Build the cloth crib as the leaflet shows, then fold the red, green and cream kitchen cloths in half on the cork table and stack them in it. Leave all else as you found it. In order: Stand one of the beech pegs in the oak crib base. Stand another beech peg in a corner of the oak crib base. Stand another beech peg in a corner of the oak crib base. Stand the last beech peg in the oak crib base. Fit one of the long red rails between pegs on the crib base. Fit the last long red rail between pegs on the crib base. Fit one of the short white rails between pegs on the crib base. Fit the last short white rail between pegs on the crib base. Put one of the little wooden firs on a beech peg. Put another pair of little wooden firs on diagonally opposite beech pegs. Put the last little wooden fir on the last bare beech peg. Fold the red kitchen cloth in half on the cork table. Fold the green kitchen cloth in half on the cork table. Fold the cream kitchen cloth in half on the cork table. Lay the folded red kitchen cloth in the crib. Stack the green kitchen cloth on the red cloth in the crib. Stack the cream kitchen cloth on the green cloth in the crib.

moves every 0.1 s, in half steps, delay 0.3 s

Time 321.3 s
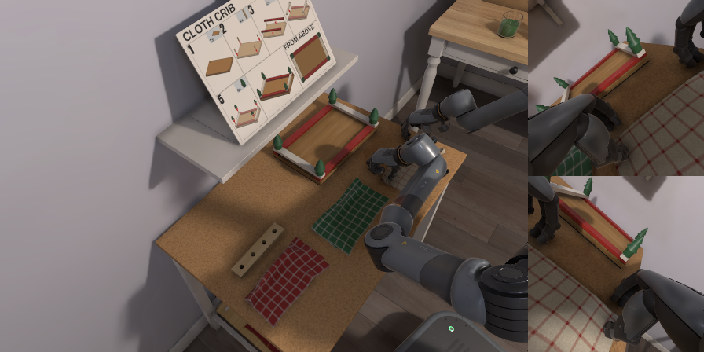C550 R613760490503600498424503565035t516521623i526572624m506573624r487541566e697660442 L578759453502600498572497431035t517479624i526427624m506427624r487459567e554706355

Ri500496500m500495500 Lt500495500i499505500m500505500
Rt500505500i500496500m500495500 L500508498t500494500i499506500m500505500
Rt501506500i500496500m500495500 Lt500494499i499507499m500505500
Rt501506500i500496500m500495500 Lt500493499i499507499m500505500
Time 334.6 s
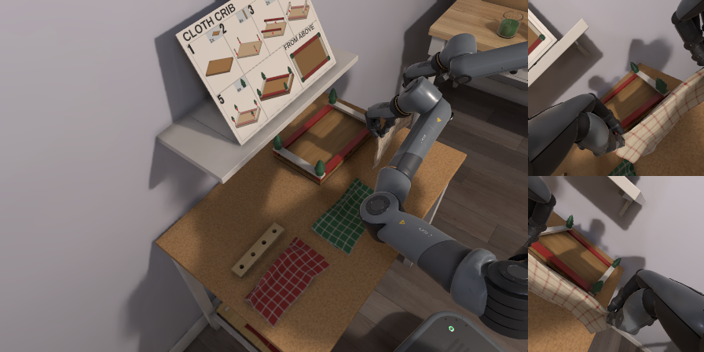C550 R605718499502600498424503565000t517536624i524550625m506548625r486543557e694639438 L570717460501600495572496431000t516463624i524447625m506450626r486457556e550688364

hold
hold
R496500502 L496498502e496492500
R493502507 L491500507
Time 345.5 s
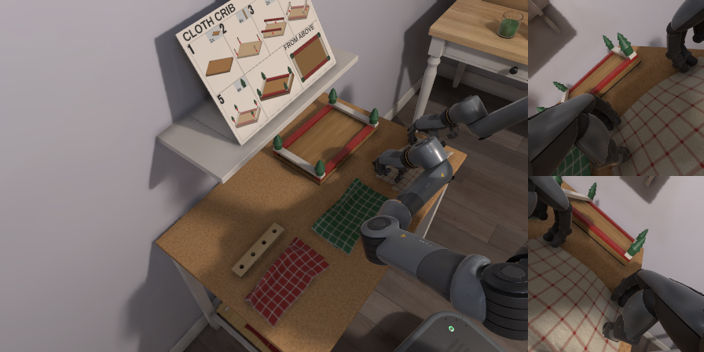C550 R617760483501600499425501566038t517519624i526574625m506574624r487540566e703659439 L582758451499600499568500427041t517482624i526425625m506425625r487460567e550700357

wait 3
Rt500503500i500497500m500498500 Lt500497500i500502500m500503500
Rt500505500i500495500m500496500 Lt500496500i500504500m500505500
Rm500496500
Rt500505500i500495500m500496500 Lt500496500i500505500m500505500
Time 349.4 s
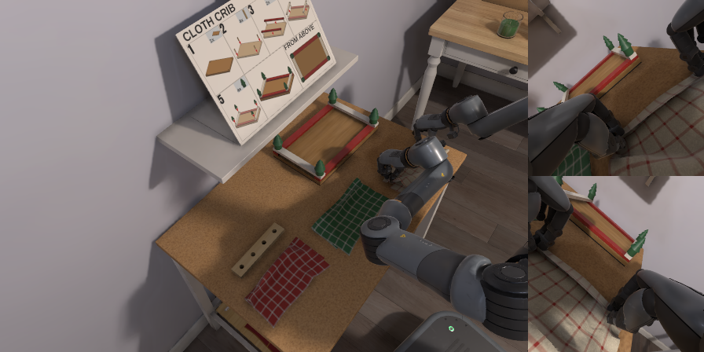C550 R617759483501600499425502566000t516536624i524550625m506549624r487542557e703659439 L583758451500600499568499427000t516465624i524449625m506451625r487458557e550700357

R504470498 L505470494
R506470497 L507470493
R504470498e505474494 L507470493
R504470496 L507472491
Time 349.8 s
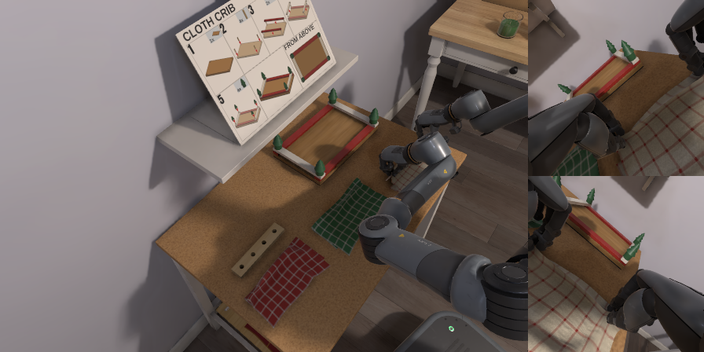C550 R618753482501600499425501566000t516536624i524550625m506549624r486543556e705655438 L583751450499600499568500427000t516465624i524449625m506451625r486457556e549699357

R504470496 L507472491
R506470496 L507470491
R506474497 L505474494500500502500
R504480498 L506480496e494488503
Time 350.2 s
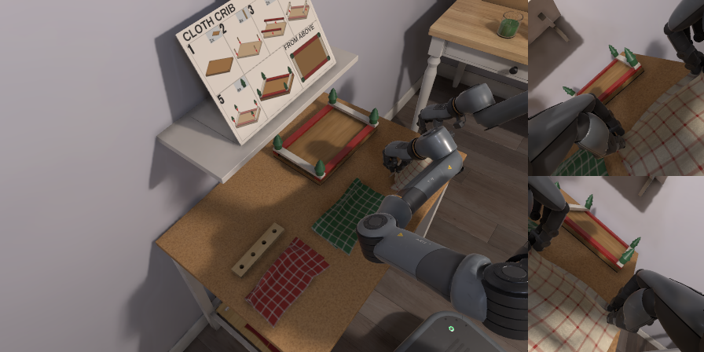C550 R618747482501600499425501566000t516536624i524550625m506549624r486543557e706651436 L585746449500600499568500427000t516465624i524449625m506451625r486457556e548698357

R502486500 L504484496
R502488500 L502488498
R502492498 L502494498
hold
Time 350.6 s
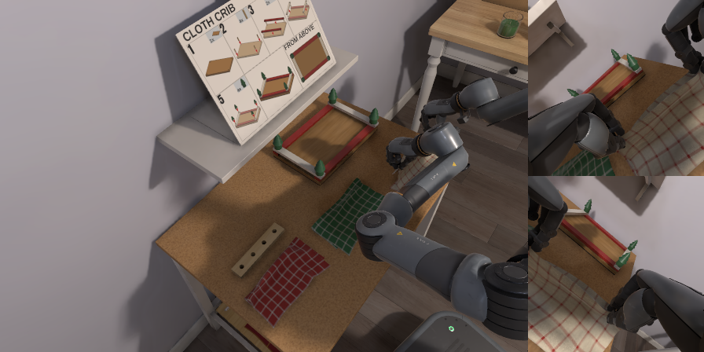C550 R619742481501600499425501566000t516536624i524550625m506549624r486543557e709648435 L586741448499600499568501427000t516465624i524449625m506451625r486457556e547696357

R500498500 L500498498
hold
hold
hold
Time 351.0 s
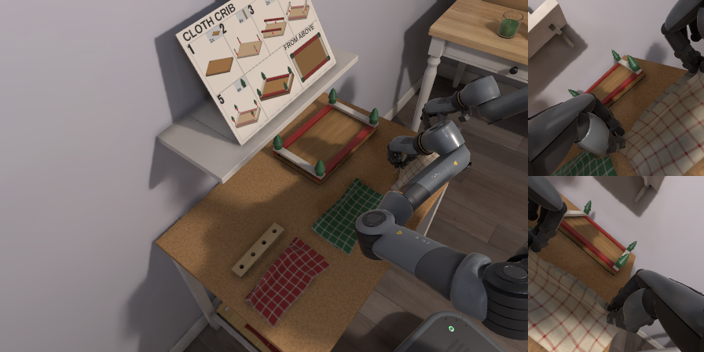C550 R620740481501600499425501566000t516536624i524550625m506549624r486543557e709647434 L587739447499600499568500427000t516465624i524449625m506451625r486457556e547695358

hold
R504492498 L504492496
R507484493 L507484493
R511474491 L511474489
R513466487 L515466485
R515458485 L516460481
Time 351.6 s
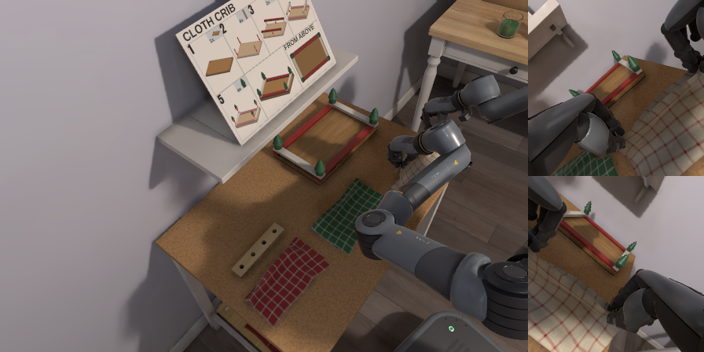C550 R620739481501600499425501566000t516536624i524550625m506549624r486543557e710647434 L587738447499600499568500427000t516465624i524449625m506451625r486457556e547695357

R517456483 L518458480
R517454485 L520456480
R517454485 L520456480e499484508
R515454487 L517454483
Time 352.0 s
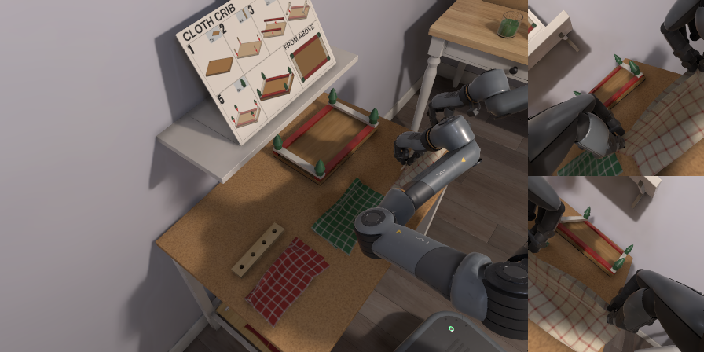C550 R623732478501600499425501566000t516536624i524550625m506549624r486543557e715645430 L590731443499600499568500427000t516465624i524449625m506451625r486457556e547694358

R513452489 L515452485
R511450491 L513450489
R509450491 L509450491
R507450493 L507450491e497468512
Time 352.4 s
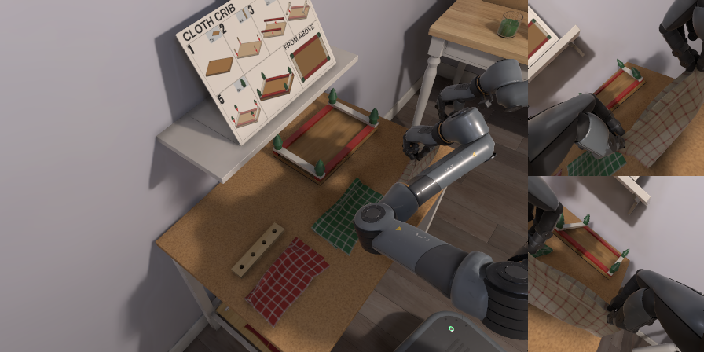C550 R626722475501600499425501566000t516536624i524550625m506549624r486543557e721642424 L594721440499600499568500427000t516465624i524449625m506451625r486457556e546692359

R507450493 L505450494e489454511
R506456496 L503458494e489448511
R504466498 L506466496e489452507
R502476498 L504476496e490460505
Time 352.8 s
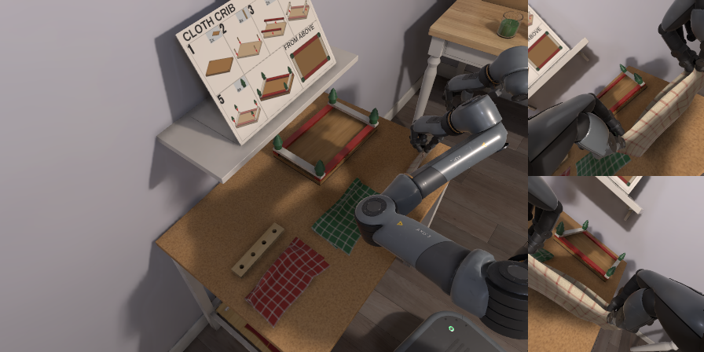C550 R628710473501600499425501566000t516536624i524550625m506549624r486543557e726641419 L596709438499600499568500427000t516465624i524449625m506451625r486457556e546685362

R504484498 L502482498e492468503
R502488500 L500488498e494478501
R500492500 L500492498e496482500
R500496500 Le496480500
